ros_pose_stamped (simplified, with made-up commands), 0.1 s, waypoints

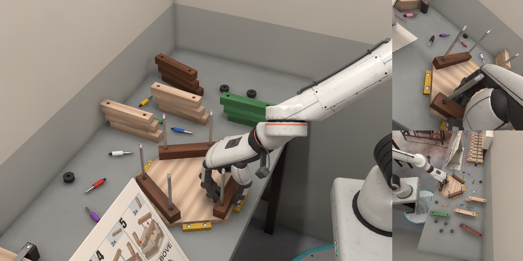R 468 55 43, -7 2 -100, 96 -27 -7, 29, tips 21 42 177, 34 92 178, 9 92 178, -14 61 80, -31 60 72. Base. Camera 424 879 969, 11 -75 -65, -99 -15 0
pose: {position: {x: 0.4684, y: 0.0546, z: 0.0431}, orientation: {x: -0.795, y: -0.605, z: 0.022, w: 0.028}}
gripper: {position: 0.0286}
thumb: {thumb_x: 0.0212, thumb_y: 0.0420, thumb_z: 0.1766}
index: {index_x: 0.0340, index_y: 0.0918, index_z: 0.1779}
middle: {middle_x: 0.0086, middle_y: 0.0920, middle_z: 0.1779}
ring: {ring_x: -0.0140, ring_y: 0.0611, ring_z: 0.0795}
little: {little_x: -0.0312, little_y: 0.0596, little_z: 0.0724}
base: {forward: 0.0000, left: 0.0000, turn_left: 0.000}

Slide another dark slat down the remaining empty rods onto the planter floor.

pose: {position: {x: 0.4684, y: 0.0546, z: 0.0631}, orientation: {x: -0.795, y: -0.605, z: 0.022, w: 0.028}}
gripper: {position: 0.0446}
thumb: {thumb_x: 0.0212, thumb_y: 0.0318, thumb_z: 0.1765}
index: {index_x: 0.0340, index_y: 0.1007, index_z: 0.1778}
middle: {middle_x: 0.0086, middle_y: 0.1007, middle_z: 0.1778}
ring: {ring_x: -0.0140, ring_y: 0.0611, ring_z: 0.0845}
little: {little_x: -0.0312, little_y: 0.0596, little_z: 0.0764}
base: {forward: -0.0001, left: 0.0003, turn_left: 0.000}
